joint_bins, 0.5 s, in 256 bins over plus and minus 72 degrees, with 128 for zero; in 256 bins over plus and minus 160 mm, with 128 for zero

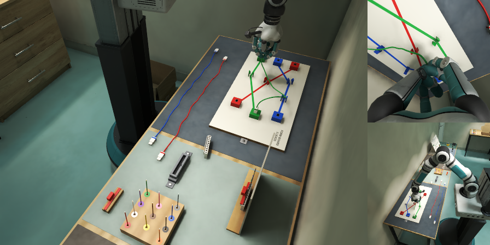R joints 2 42 111 -4 27 -74, 545 -22 900, 0 -4 -100, 24 97 -3, 20, tips 0 29 98, 8 0 143, 6 -11 116, -5 -12 115, -8 0 143. Torso joints 790. Base. Camera 511 -1080 1582, -19 65 -73, 96 28 -1

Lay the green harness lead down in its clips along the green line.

123 138 130 116 119 149 40 128 128 128 128 128 128 128 128 128 128 128 128 128 128 128 128 128 128 128
